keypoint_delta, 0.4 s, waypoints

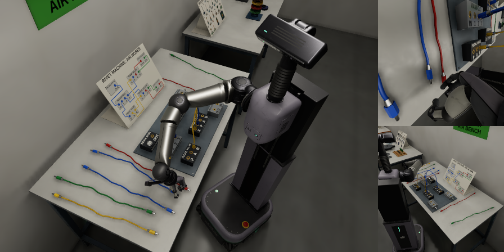R 3 1080 529, 31 81 -50, 35 39 85, 16, tips 14 20 91, 14 59 92, 6 37 62, -8 34 56. Base. Camera 1118, 3 76 65, 100 -4 0

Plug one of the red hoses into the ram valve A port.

R492484530559491528576464536t500500500i500500500m500500500r500500500 B500500500
